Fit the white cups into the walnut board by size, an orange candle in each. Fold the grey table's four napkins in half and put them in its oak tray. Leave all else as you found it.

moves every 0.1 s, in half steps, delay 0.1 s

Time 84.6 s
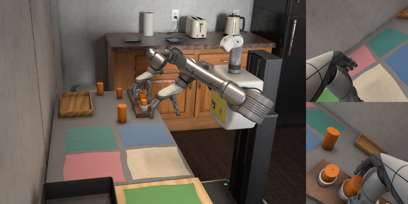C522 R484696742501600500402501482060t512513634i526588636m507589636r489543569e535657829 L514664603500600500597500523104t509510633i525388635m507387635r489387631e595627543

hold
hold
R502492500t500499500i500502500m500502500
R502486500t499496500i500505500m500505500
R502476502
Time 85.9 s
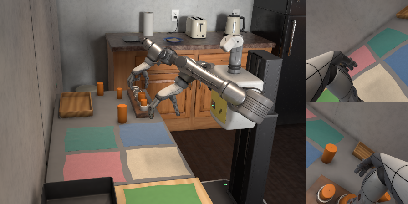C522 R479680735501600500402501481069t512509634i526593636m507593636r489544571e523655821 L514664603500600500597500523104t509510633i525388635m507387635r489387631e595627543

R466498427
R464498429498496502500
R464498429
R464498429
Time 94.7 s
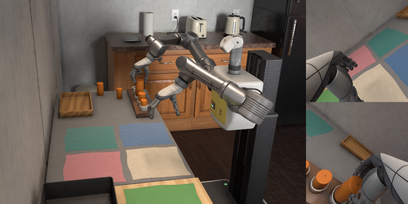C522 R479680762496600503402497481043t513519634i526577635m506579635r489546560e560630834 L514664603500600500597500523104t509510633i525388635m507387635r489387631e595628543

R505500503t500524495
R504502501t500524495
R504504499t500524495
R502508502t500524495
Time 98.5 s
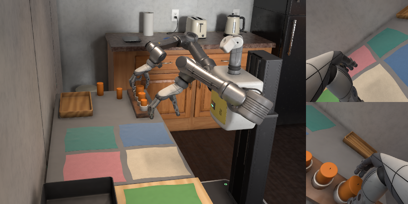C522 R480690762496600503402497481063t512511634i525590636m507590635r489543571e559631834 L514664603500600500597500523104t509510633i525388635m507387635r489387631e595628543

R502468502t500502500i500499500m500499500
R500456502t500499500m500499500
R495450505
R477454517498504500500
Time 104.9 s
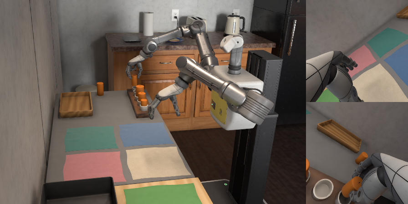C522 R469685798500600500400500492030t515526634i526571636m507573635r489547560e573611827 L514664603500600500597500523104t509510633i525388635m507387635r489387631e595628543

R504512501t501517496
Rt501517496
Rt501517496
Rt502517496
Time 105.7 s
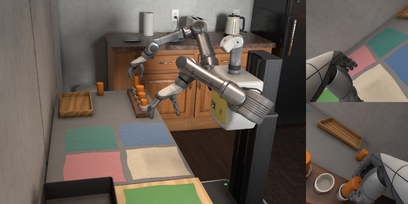C522 R471688800500600500400500492030t515526634i526571636m507573635r489547560e574612828 L514663603500600500597500523104t509510633i525388635m507387635r489387631e595628543

R502502500500510500500t502517496
R502504500500506500500t502517496
R502506502t502517496
R504510501t502517496
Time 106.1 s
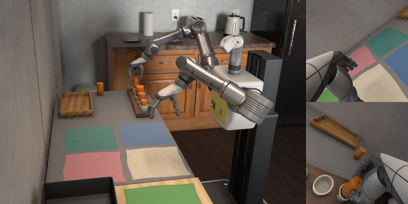C522 R471689800500600499400500501030t515526634i526571636m507573635r489547560e574611827 L514663603500600500597500523104t509510633i525388635m507387635r489387631e595628543

R504514499t502517496
R502516498t502517496
R502518500t502517496
R502520500t502517496i498491497
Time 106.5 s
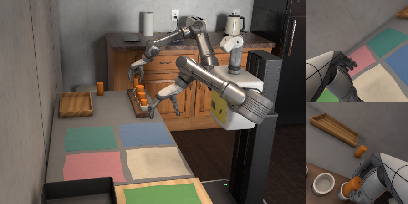C522 R471692800500600499400500502030t515526634i526571636m507573635r489547560e573611828 L514663603500600500597500523104t509510633i525388635m507387635r489387631e595628543

R504518499t502517496
R502516500t502517496
R502516500t502517496i499491498
R502512500t502517496
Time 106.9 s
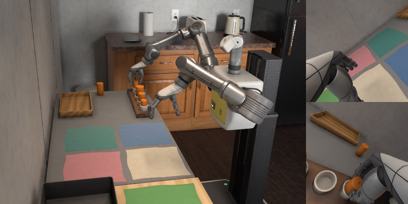C522 R471697800500600499400500502030t515526634i525571635m507572635r489547560e571613828 L514663603500600500597500523104t509510633i525388635m507387635r489387631e595628543

R502508500t502517496
Rt502517496
Rt502517496
Rt502517496
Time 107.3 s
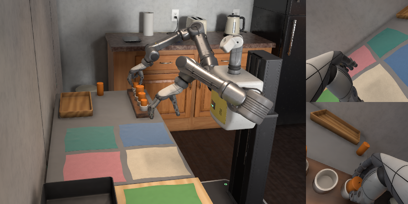C522 R471699800500600499400500502030t515526634i526571636m507572635r489547560e570614829 L514663603500600500597500523104t509510633i525388635m507387635r489387631e595628543

Rt502517496
Rt501514497i499493498m500493498
Rt500505499i500497499m500497499
Rt500499500i500501500m500501500
hold
Ri500501500m500501500
Rt500499500i500501500m500501500
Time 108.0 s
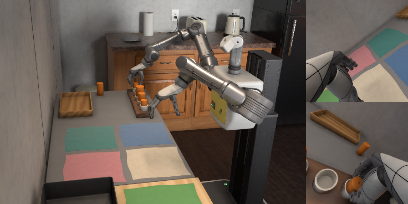C522 R471699800500600499400500502033t514524634i526572635m507573635r489547560e570614829 L514663603500600500597500523104t509510633i525388635m507387635r489387631e595628543

Rt500498500i500503500m500503500
Rt499494500i500508500m500507500r500499503
Rt499492500i500511500m500510500r500498506
Rr500497507
Rt500497500r500498507
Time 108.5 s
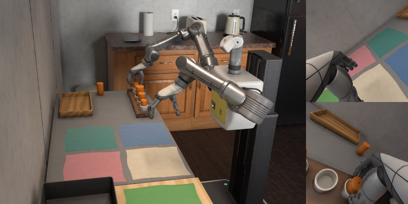C522 R471699800500600499400500502049t513518634i526582636m507583635r489545565e570614829 L514663603500600500597500523104t509510633i525388635m507387635r489387631e595628543

hold
Rr500500503
hold
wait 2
R504492499t500498500i500503500m500503500
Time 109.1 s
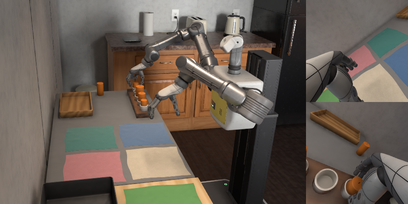C522 R471699800500600499400500502053t513516634i526585636m507585635r489544571e570614829 L514663603500600500597500523104t509510633i525388635m507387635r489387631e595628543

R504486499t499496500i500505500m500505500
R502476500
R502468500
R502456500
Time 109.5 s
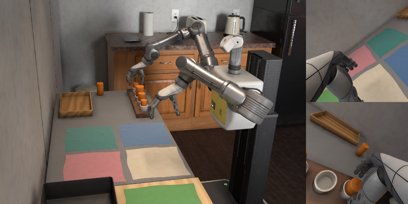C522 R471696800500600499400500502061t512513634i526589636m507590635r489544571e571613828 L514663603500600500597500523104t509510633i525388635m507387635r489387631e595628543

R498450500t500499500
R482448499
R463454497500502500500
R442472495
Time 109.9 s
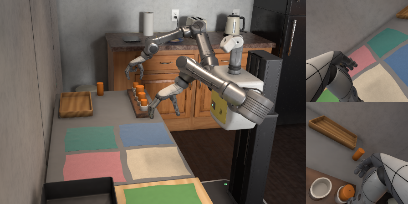C522 R468686800500600499400500502062t512512634i526590636m507590635r489544571e573612828 L515663603500600500597500523104t509510633i525388635m507387635r489387631e595628543

R428488493502504500500
R422496498
R423498502500506502500
R422498498500506502500
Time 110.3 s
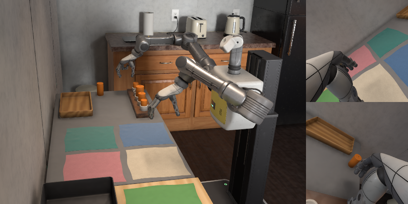C522 R453684799500600499400500504062t512512634i526590636m507590635r489544571e559632834 L514664603500600500597500523104t509510633i525388635m507387635r489387631e595628543

R421498490502504502500
R421496489502504502500
R423496490
R423496492502504502500
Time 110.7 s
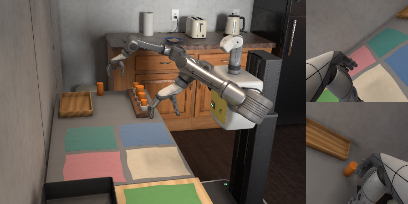C522 R436684799501600498400501508062t512512634i526590636m507590635r489544571e541653832 L514664603500600500597500523104t509510633i525388635m507387635r489387631e595628543

R421498492
R421500492505504503500
R426506494
R440522495503502504500
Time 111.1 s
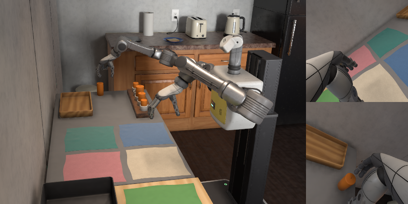C522 R422684798501600499400501510062t512512634i526590636m507590635r489544571e525659822 L514663603500600500597500523104t509510633i525388635m507387635r489387631e595628543

R458540496
R479550498
R494550499
R502540500
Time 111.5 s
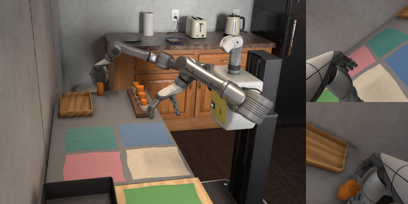C522 R412694797500600500401500511062t512512634i526590636m507590635r489544571e518663816 L514664603500600500597500523104t509510633i525388635m507387635r489387631e595628543

R504532499
R502522500
R502514500
R502504500500502500500
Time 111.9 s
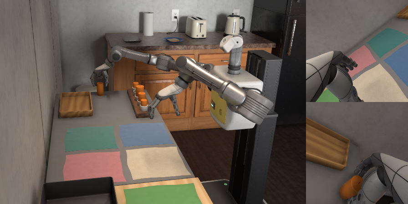C522 R412700797500600500401500511062t512512634i526590636m507590635r489544571e519666817 L514663603500600500597500523104t509510633i525388635m507387635r489387631e595628543

hold
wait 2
R502498500
Rt501504500i500497500m500496500
Rt501505500i500495500m500495500
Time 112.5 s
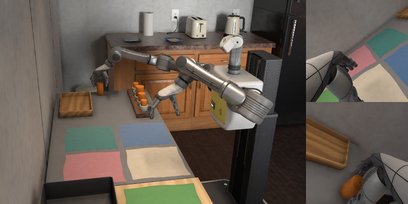C522 R412701797500600500401500512062t512512634i526590636m507590635r489544571e519666817 L514663603500600500597500523104t509510633i525388635m507387635r489387631e595628543

Rt501505500m500495500
Rt501504500i500495500m500495500
Rt501504500i500495500m500495500
Rt501504500i500494500m500495500
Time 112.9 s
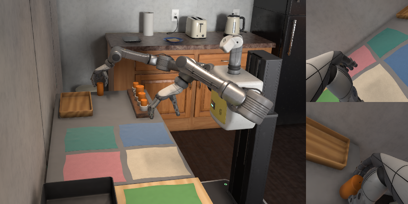C522 R412701797500600500401500512050t513518634i526583636m507583635r489544571e519666817 L514663603500600500597500523104t509510633i525388635m507387635r489387631e595628543

Rt501504500i500494500m500495500
Rt501504500i500494500m500495500
Rt501504500i500494500m500495500
Rt500499500i499494500m500500499
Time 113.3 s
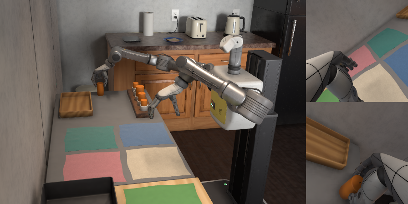C522 R412701797500600500401500512040t514521634i526576636m507578636r489544571e519666817 L514663603500600500597500523104t509510633i525388635m507387635r489387631e595628543

Rt500504499i499498499m500498499
Rt501512498i499496498m500495498r500500498
Rt502519497i499494498m500492498r500500497
Rt501517497r500500497
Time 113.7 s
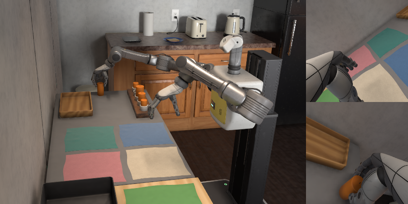C522 R412701797500600500401500512038t514522634i526575635m507577635r489544570e519666817 L514663603500600500597500523104t509510633i525388635m507387635r489387631e595628543

Rt501516497i499491499m499491498r500500497
Rt501516496i499491498r500500497
Rt501517496r500500497
Rt501517496m500491497r500501497
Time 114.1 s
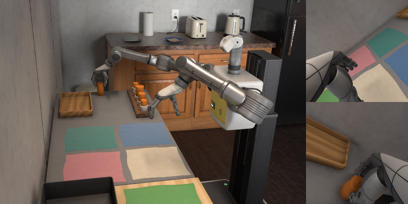C522 R412701797500600500401500512037t514523634i526575635m506576635r489544566e519666817 L514663603500600500597500523104t509510633i525388635m507387635r489387631e595628543

Rt501518496r500501497
R502494498t501519496i499491498r500501497
R502488498t501519496r500501497
R502478500t501519496
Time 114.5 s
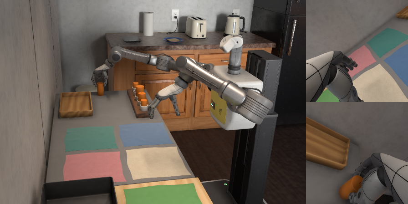C522 R412701797500600500401500512037t514523634i526574635m507576635r489545562e519666817 L514663603500600500597500523104t509510633i525388635m507387635r489387631e595628543

R504468499t501519496r500501499
R506456499t501519496r500501499
R511448496500498500500t501519496
R524448489500496500500t501519496
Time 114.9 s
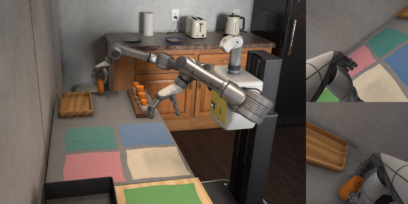C522 R412694797500600500401500512037t514523634i526574635m507576635r489546560e519664817 L514663603500600500597500523104t509510633i525388635m507387635r489387631e595628543

R545460479500494500500t501519496e520490519
R560470472500492500500t500519496e533496526
R567478469500490500500t500519496m500491497
R571482468500488500500t500519496
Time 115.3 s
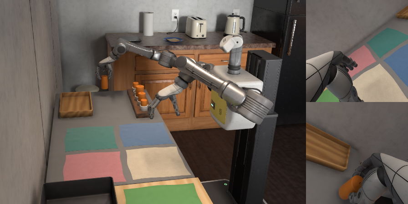C522 R421687793499600500400499507037t514523634i526574635m507576635r489546560e523661821 L514663603500600500597500523104t509510633i525388635m507387635r489387631e595627543

R573486468500488498500t500519496
R573484468500490498500t500519496
R571486468500490498500t500519496
R574486470498490498500t500519496
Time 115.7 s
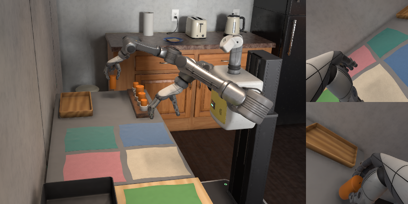C522 R434684787499600501400499500037t514522634i526574635m507576635r489546560e533657828 L514663603500600500597500523104t509510633i525388635m507387635r489387631e595627543

R576486471498490498500t500519496
R579486479498492498500t500519496
R583490488500494498500t500519496
R583492497500496498500t500519496
